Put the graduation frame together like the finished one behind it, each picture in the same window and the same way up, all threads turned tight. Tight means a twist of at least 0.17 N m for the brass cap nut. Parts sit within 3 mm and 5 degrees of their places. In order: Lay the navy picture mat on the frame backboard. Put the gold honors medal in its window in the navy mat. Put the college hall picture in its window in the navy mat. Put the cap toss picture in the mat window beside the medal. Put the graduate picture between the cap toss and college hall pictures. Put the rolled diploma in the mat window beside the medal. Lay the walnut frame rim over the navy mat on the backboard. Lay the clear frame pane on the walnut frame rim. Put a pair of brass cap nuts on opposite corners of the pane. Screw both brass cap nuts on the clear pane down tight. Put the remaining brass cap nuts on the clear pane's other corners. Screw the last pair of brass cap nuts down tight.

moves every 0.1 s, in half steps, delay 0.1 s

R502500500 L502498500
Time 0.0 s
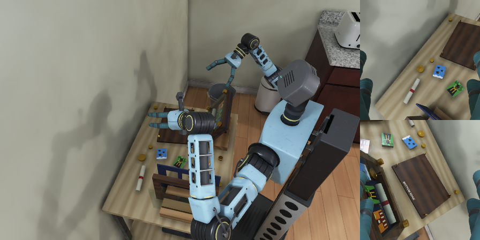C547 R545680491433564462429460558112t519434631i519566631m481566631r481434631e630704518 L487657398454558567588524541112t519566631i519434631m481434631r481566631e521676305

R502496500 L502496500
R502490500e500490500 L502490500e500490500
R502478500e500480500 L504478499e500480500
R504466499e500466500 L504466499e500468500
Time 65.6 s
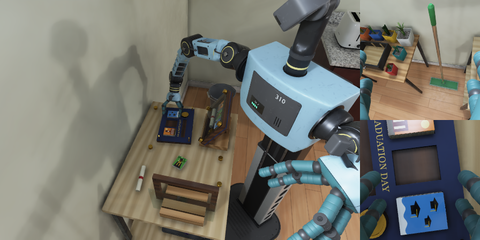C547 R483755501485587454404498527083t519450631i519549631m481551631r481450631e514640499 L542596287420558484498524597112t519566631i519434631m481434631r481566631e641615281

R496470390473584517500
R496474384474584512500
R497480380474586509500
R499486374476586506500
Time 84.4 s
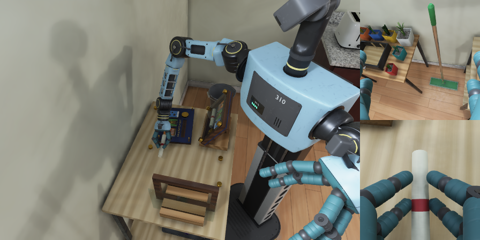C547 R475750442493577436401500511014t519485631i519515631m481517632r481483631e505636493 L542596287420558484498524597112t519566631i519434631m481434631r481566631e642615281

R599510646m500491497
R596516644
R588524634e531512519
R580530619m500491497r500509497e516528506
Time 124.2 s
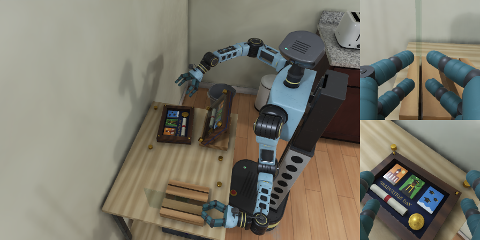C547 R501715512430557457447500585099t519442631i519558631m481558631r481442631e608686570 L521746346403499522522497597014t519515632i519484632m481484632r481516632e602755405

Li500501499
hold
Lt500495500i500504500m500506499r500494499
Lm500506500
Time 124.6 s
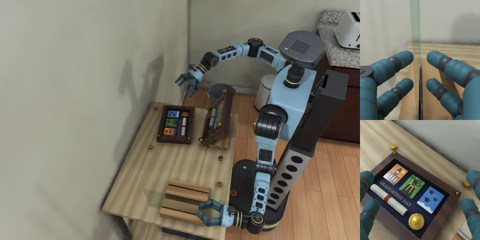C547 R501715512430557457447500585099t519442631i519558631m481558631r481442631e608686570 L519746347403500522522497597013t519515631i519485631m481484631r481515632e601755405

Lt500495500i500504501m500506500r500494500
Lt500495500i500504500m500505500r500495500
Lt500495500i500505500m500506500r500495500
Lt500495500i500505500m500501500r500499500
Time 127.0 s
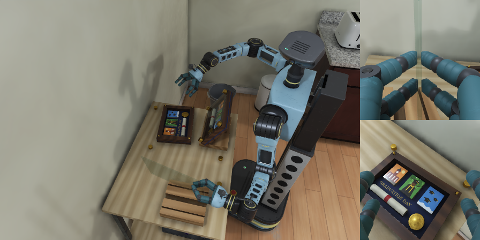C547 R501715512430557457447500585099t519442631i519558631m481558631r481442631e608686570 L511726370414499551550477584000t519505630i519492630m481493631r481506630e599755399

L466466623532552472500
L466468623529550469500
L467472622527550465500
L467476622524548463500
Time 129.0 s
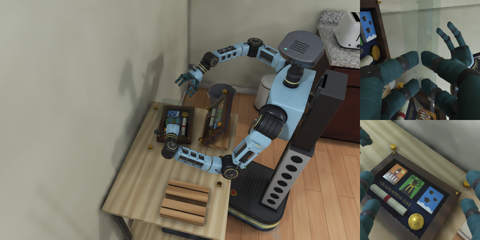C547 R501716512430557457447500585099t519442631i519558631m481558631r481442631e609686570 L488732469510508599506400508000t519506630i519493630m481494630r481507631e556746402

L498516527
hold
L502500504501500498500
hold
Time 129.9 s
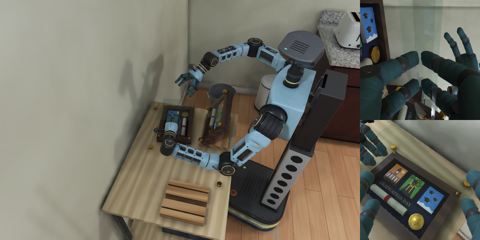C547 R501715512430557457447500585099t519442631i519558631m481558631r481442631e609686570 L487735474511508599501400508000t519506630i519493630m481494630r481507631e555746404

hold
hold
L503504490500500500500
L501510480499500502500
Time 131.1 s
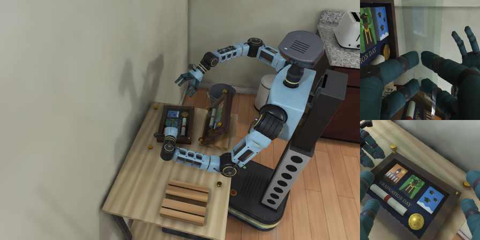C547 R501715512430557457447500585099t519442631i519558631m481558631r481442631e609686570 L487741469511510599501400509000t519506630i519493630m481494630r481507631e556746403

L502524494479500503500e493494486
L502524494476500503500e492492485
L501526493475500502500e490492484
L501524493475500502500e490492487
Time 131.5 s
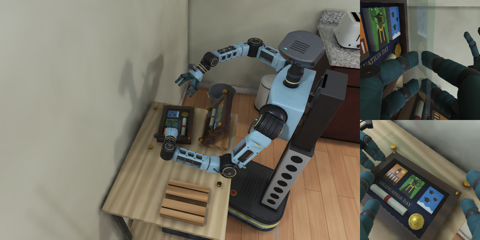C547 R501715512430557457447500585099t519442631i519558631m481558631r481442631e609686570 L487745469511521597503402521000t519506630i519493630m481494630r481507631e555745400

L501526493472500502500
L501524493472500502500
L501524493472500502500
L501524493473500504500i500540465m500542462
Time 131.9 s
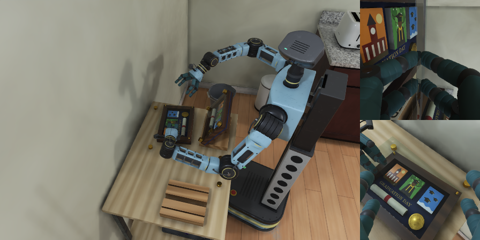C547 R501715512430557457447500585099t519442631i519558631m481558631r481442631e609686570 L487750467511534593504406534000t519505629i519493630m481493631r481506630e554744398

L502522494476500503500
L502518494482500503500t500479487i500534475m500535474r500467475
Lt500493497i500513494m500514494r500487494
Lt500502500i500499499m500499499r500501500
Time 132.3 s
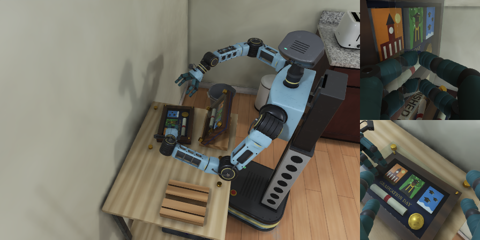C547 R501715512430557457447500585099t519442631i519558631m481558631r481442631e609686570 L487754467510545589505411545000t519505629i519491631m481492632r481505629e554743396

Lt500504500i500498499m500498499r500504500
L503498500t500506500i500497499m500497499r500506500
Lt500510501i500494499m500493499r500510501
Lt500508502i500494500m500493499
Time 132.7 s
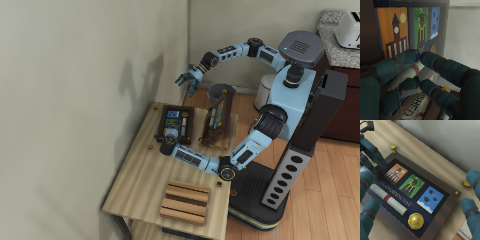C547 R501715512430557457447500585099t519442631i519558631m481558631r481442631e609686570 L487754466510547588505412546007t519510629i519486631m481487632r481510630e553743396

Li500495500m500495499
hold
Li500499499
Li500501499m500501499
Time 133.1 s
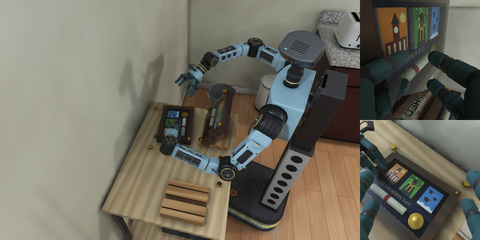C547 R501715512430557457447500585099t519442631i519558631m481558631r481442631e609686570 L487754466510547588505412546021t519517631i519479631m481480631r481517631e553743396

Lm500502499
Li500503499m500503499
Lm500503499
Li500503499m500504499
Li500504500m500504500
L502498494m500504500
L501498490m500504500
L502500486i500503500
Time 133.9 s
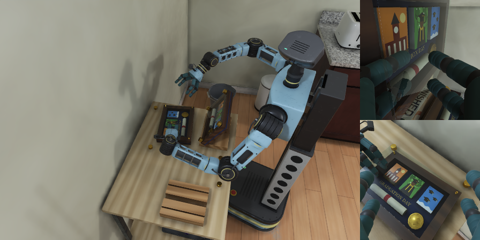C547 R501715512430557457447500585099t519442631i519558631m481558631r481442631e609686570 L487754466510547588506412546018t519517631i519482631m481483631r481517631e553743396

L500500484
L501500483
L500498484
Li500501500
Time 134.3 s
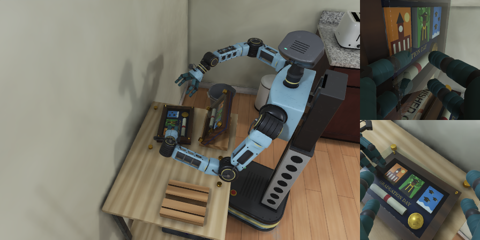C547 R501715512430557457447500585099t519442631i519558631m481558631r481442631e609686570 L487755463510547588506412546017t519517631i519483631m481484631r481517631e554743394

hold
L503498497
Lm500501500
Li500500499
hold
L503498497
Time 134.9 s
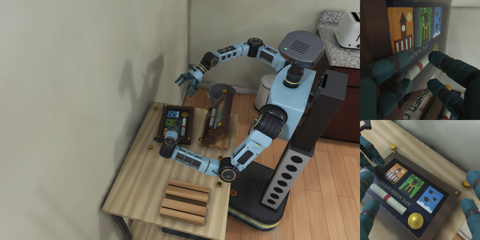C547 R501715512430557457447500585099t519442631i519558631m481558631r481442631e609686570 L486755463510547588505412546018t519517631i519483631m481483631r481517631e554743394

L500502487
L498506475
L497508469
L499508470i500501500
L499506476m500501499
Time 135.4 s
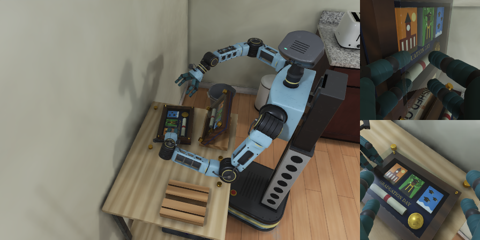C547 R501715512430557457447500585099t519442631i519558631m481558631r481442631e609686570 L486755460510547588506411546018t519517631i519482631m481483631r481517631e554743393

L500504482
L500502487
L501502490
L501502490
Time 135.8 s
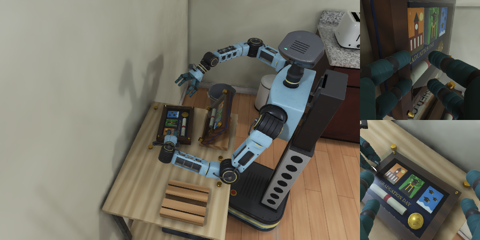C547 R501715512430557457447500585099t519442631i519558631m481558631r481442631e609686570 L486757457510547588506411546018t519517631i519482631m481483631r481517631e554742391

L501504490
L501506490
L502506488
L502504486
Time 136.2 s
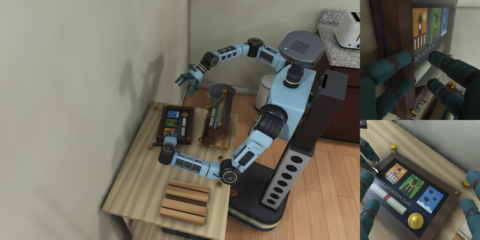C547 R501715512430557457447500585099t519442631i519558631m481558631r481442631e609686570 L485757455510546588505411546017t519517631i519483631m481483631r481517631e554742391

L501502477
L499496470e500498494
L499490465m500499500e498496493
L499486467
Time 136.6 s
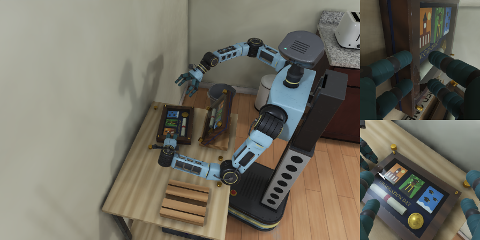C547 R501715512430557457447500585099t519442631i519558631m481558631r481442631e609686570 L485758452510547588505412546016t519517631i519484631m481484631r481517631e554742390

L499486473
L500490482
hold
L503496497
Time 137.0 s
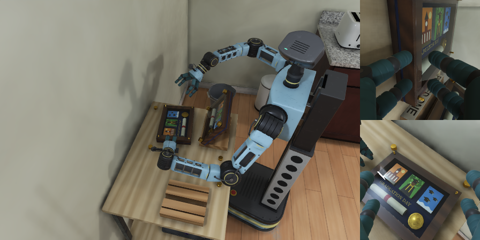C547 R501715512430557457447500585099t519442631i519558631m481558631r481442631e609686570 L484756447510547588505412546016t519517631i519484631m481483631r481517631e554741388

hold
hold
hold
R504486501t500511500i500488500m500489500r500512500 L503484497
R503474503m500488500 L502468494t500507500i500493500m500494500r500507500
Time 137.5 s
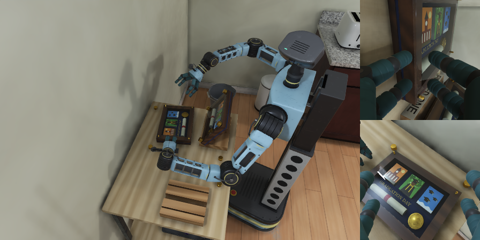C547 R501715512430557457447500585094t519445632i519556631m481556631r481445631e609686570 L484756447510547588505412546016t519517631i519484631m481483631r481517631e554741388

R504458501t500510500i500488500m500489500r500512500 L502446491t500511500i500489500m500490500r500511500
R503452500t500510500i500489500m500489500r500512500 L505430491
R503456500t500511500i500488500m500489500r500512500 L522418490
R503468500t500511500i500488500m500489500r500512500 L539416488500500500500e510498482
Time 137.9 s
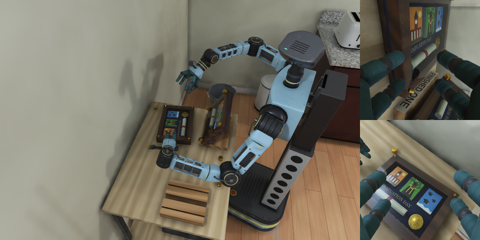C547 R501709512430557457447500585065t519460632i519541631m481541631r481460631e608684570 L485747445510547588505412546037t519527631i519474631m481474631r481527631e553739386

Rt500511500i500488500m500489500r500512500 L556428487e524506481
Rt500505500i500495500m500489500r500505500 L561446486e531512482
Rt500506500i500495500m500495500r500505500 L552466489e527510486
Rt500502500i500498500m500499500r500501500 L538480493
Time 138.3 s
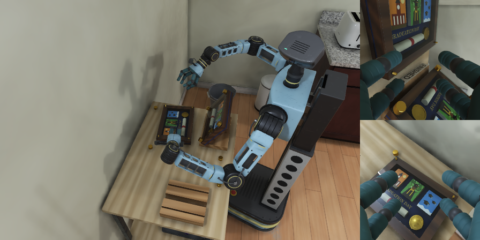C547 R501707512430557457447500585046t519469632i519531631m481530631r481469631e608683570 L493737443509547588505412547038t519527631i519473631m481473631r481528631e558741383

Rt500510498i500486497m500488497r500514497
Rt500502499i500498499m500498499r500502499
Ri500500501r500500501
Ri500504501m500503501r500496501
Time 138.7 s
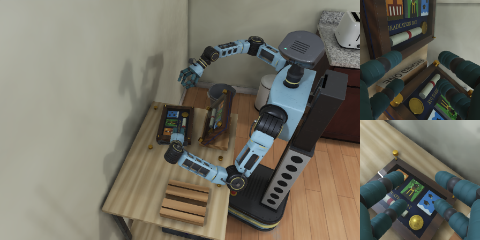C547 R501707512430557457447500585036t519474631i519526631m481526630r481475630e608683570 L495736443510547588505412547038t519527631i519473631m481473631r481528631e559741382

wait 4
R503498503
hold
hold
hold
R504498501
R504490501e498490499 L503490500e499492502
R504476501e498476499 L503476500e499478502
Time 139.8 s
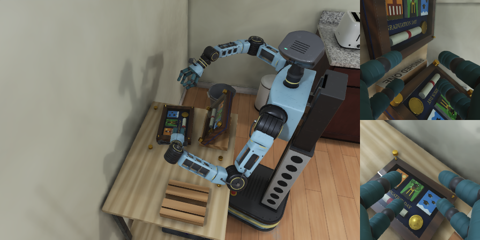C547 R501707512430557457447500585039t519473631i519528631m481528631r481473631e608683570 L495736443510547588505412546038t519527631i519473631m481473631r481528631e559741382

R503458500e498458499 L504456501e497460500
R503440500e498446499 L504440501e496446499
R503432500e497440497 L504432501e496440499
R504430501e498440499 L503432500e494438500
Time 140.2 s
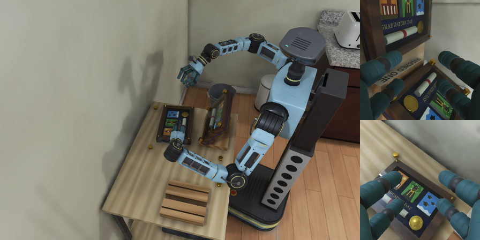C547 R501700512430557457447500585039t519473631i519528631m481528631r481473631e608676570 L495730443510547588505412546038t519527631i519473631m481473631r481528631e559734382

R504436501e498442499 L502436501e496440502
R504438501e498442499 L502438501e497440500
R503440500e498442499 L502440501e497440500
R503440500e498442499 L503440500e499440502
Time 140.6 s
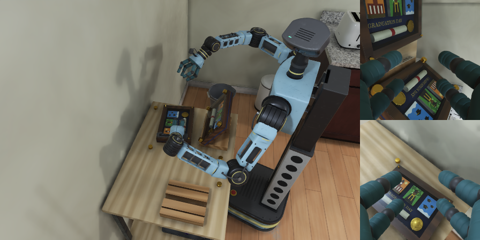C547 R501691512430557457447500585039t519473631i519528631m481528631r481473631e608669570 L495721443510547588505412546038t519527631i519473631m481473631r481528631e558727382

R503440500e498442499 L503440500e499440502
R504446501e498444499 L503446500e502442501
R504460501e498454499 L504460501e503450503
hold
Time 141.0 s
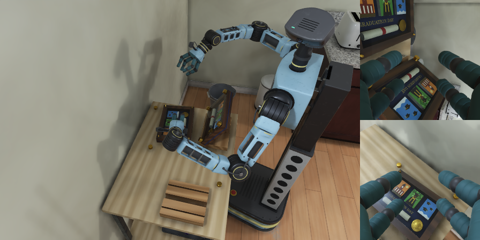C547 R501681512430557457447500585039t519473631i519528631m481528631r481473631e609657570 L495711443510547588505412546038t519527631i519473631m481473631r481528631e559716382

hold
hold
R502498501 L502496501
hold
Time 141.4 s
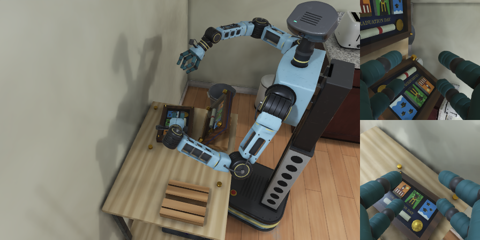C547 R501680512430557457447500585039t519473631i519528631m481528631r481473631e609656570 L495709443510547588505412546038t519527631i519473631m481473631r481528631e559714382

hold
hold
B500502503
B500511514
B500525532
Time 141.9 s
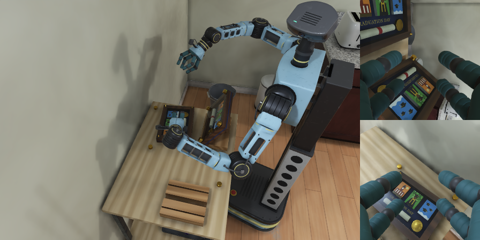C547 R501680512431557456447500585039t519473631i519528631m481528631r481473631e606656568 L495709442509547588505412547038t519527631i519473631m481473631r481528631e559714380

B499539549
B498548561
B498552565
B498550562
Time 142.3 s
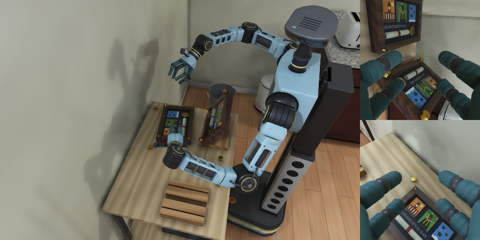C547 R489680483436557448437500578039t519473631i519528631m481528631r481473631e588656553 L491709414499547588499412547038t519527631i519473631m481473631r481528631e562714361

B499542553
B499529538
B500514519
B505503504
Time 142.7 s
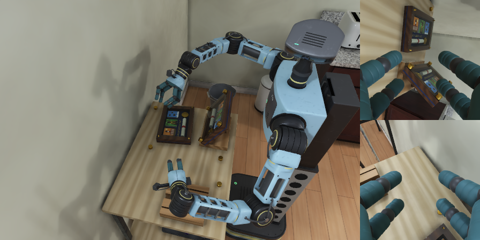C547 R478680443445558440426500567039t519473631i519528631m481528631r481473631e566656529 L491709374485546587492411546038t519527631i519473631m481473631r481528631e570714335

B515499499
B528499499
B539500500
B547501501
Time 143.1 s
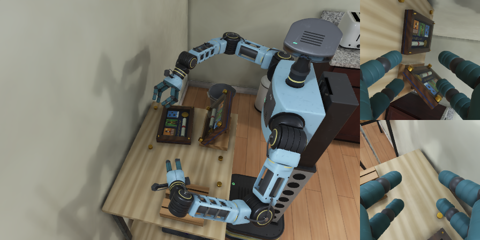C547 R472679445445557439425500567039t519473631i519528631m481528631r481473631e555656530 L486708376484547587492412546038t519527631i519473631m481473631r481528631e560714336

B549501501
B546500500
B539500500
B529500500
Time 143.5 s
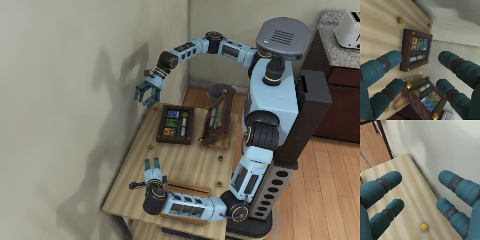C547 R452680447446558439425500566039t519473631i519528631m481528631r481473631e540656533 L466710379485547587491412546038t519527631i519473631m481473631r481528631e546714339

B516500500
hold
hold
hold
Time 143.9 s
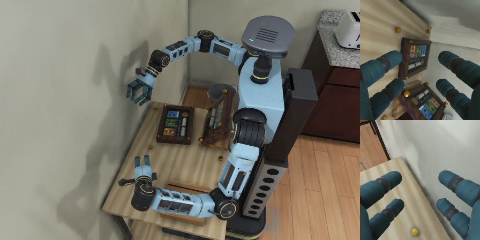C547 R445680449446557439425500566039t519473631i519528631m481528631r481473631e532656535 L460709381485547587492412546038t519527631i519473631m481473631r481528631e539714341

hold
hold
hold
hold
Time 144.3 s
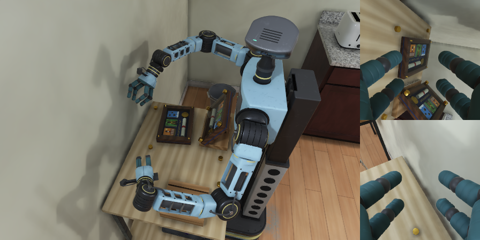C547 R446680449446557439425500566039t519473631i519528631m481528631r481473631e532656535 L460709381484547587492412546038t519527631i519473631m481473631r481528631e538714341

hold
E499500
E486502
R501500502 E461507
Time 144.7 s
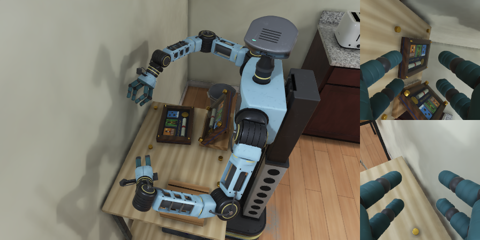C547 R446680449445557439425500566039t519473631i519528631m481528631r481473631e532656535 L460709381484547587492412546038t519527631i519473631m481473631r481528631e538714341

E428513
E396519
E368523
E349527
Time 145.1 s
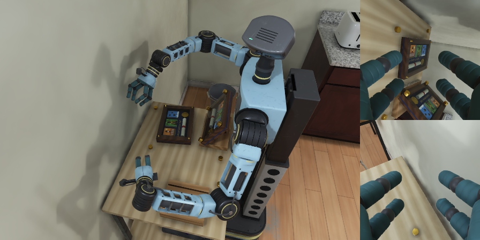C547 R446680449446557439425500566039t519473631i519528631m481528631r481473631e532656535 L460709381484547587492412546038t519527631i519473631m481473631r481528631e538714341

E340529
E341529
E353526
E374522
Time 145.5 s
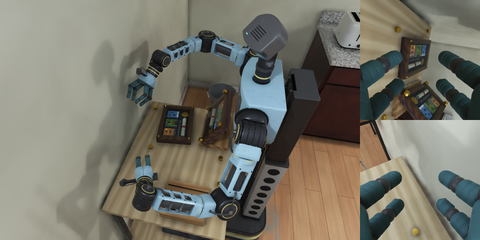C547 R446680449446557439425500566039t519473631i519528631m481528631r481473631e532656535 L460709381484547587492412546038t519527631i519473631m481473631r481528631e538714341

E404517
E439511
hold
hold
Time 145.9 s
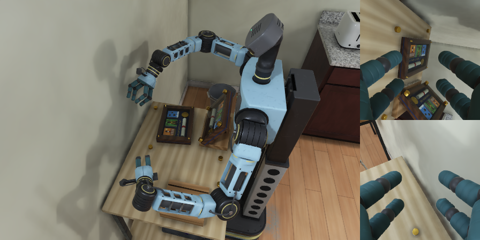C547 R446680449446557439425500566039t519473631i519528631m481528631r481473631e532656535 L460709381484547587492412546038t519527631i519473631m481473631r481528631e538714341

hold
hold
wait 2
R505512513498502501500 L500508517497502508500
R509528529496506502500 L499520535493504516500
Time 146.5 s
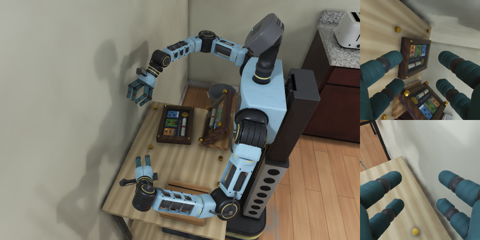C547 R446680449446557439425500566039t519473631i519528631m481528631r481473631e532656535 L460709381484547587492412546038t519527631i519473631m481473631r481528631e538714341

R515554552492512501500 L496540564487508531500
R519576574488518503500 L495556588481512542500
R525598593487524501500 L493572611474514554500
R530610605487528499500 L492580622471516561500e526534548
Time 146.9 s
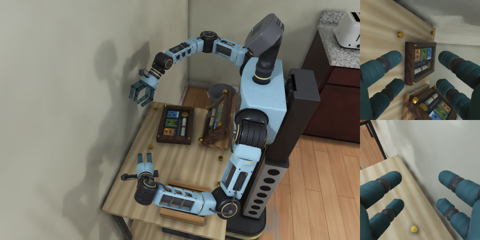C547 R447688457441554440430502571039t519473631i519528631m481528631r481473631e539661542 L459716390481550584508415552038t519527631i519473631m481473631r481528631e541717345

R531616608490532497500 L490586629471518566500
R532618610491534495500 L488590630469518567500
R530616611495536493500 L488592630469518567500
R528616612496536491500e562542531 L488592630467518567500e518526555
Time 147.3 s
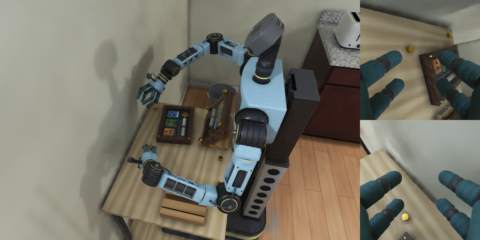C547 R451706474432552448443508582039t519473631i519528631m481528631r481473631e550669550 L456729410471555578539432562038t519527631i519473631m481473631r481528631e544722352

R525614613499538487500e555540523 L488592630467518567500e515524559
R521614615502542484500e548540517 L488594630467518567500e509522563
R517614616504544483500e538540508 L487594628468520565500e500518563
R511612617508546482500 L489592626467522563500e493514563
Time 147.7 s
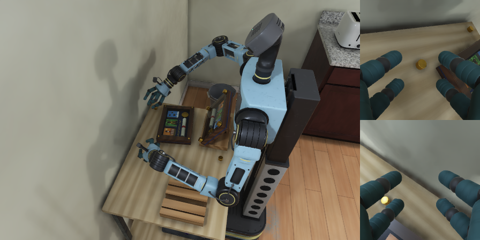C547 R454724492427556462462512592039t519473631i519528631m481528631r481473631e558676554 L454744430459555572565462566038t519528631i519473631m481473631r481528631e546726361

R504612617509550479500 L491580610471520557500
R496610616512552476500 L492566592476518547500
R489608617514554475500 L496548564483514533500
R481604613515556474500 L497530540489510522500
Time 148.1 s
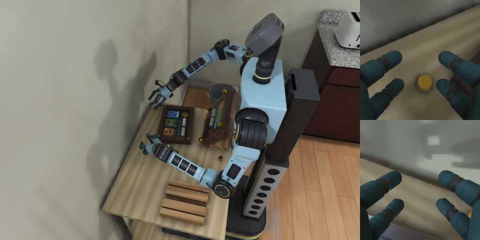C547 R455742511426566484488510599039t519473631i519528631m481528631r481473631e559682552 L452756446451553569578492562038t519528631i519473631m481473631r481528631e544727369

R479592602514552477500 L499518520
R476576585513546479500
R482554561511534485500e459520467 L501502502499500503500
R486534540509524490500e468510474
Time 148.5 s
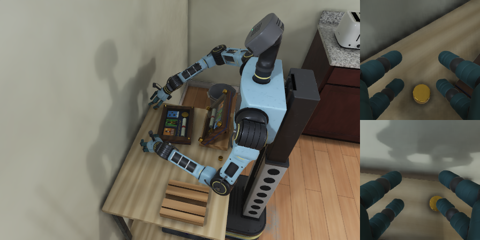C547 R452757527434575507515503599039t519473631i519528631m481528631r481473631e554687547 L451759450449552569580500559038t519528631i519473631m481473631r481528631e543727370

R493518520
R497506508
hold
hold
